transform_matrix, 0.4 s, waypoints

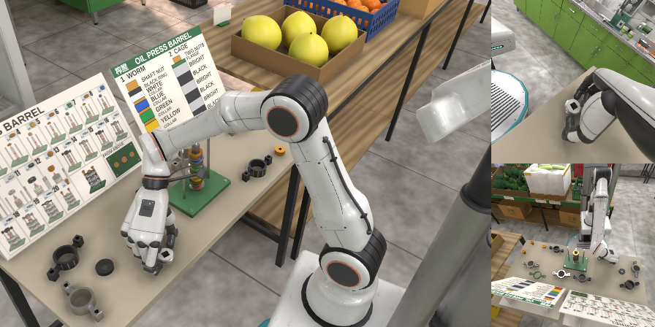R 494 76 1, -14 -2 -99, -15 99 0, 30, tips 23 30 157, 23 102 159, 9 62 106, -14 57 93, -31 56 84. Base. Camera 73 635 959, 27 -69 -67, -91 -41 6
matrix: -0.978 -0.153 -0.142 0.494 -0.152 0.988 -0.019 0.076 0.143 0.003 -0.990 0.001; gripper: 0.030; thumb: 0.023 0.030 0.157; index: 0.023 0.102 0.159; middle: 0.009 0.062 0.106; ring: -0.014 0.057 0.093; little: -0.031 0.056 0.084
base: 0.000 0.000 0.000

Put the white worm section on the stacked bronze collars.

matrix: -0.978 -0.153 -0.140 0.494 -0.151 0.988 -0.019 0.076 0.141 0.003 -0.990 -0.002; gripper: 0.026; thumb: 0.024 0.034 0.155; index: 0.024 0.099 0.156; ring: -0.014 0.058 0.093; little: -0.030 0.056 0.084
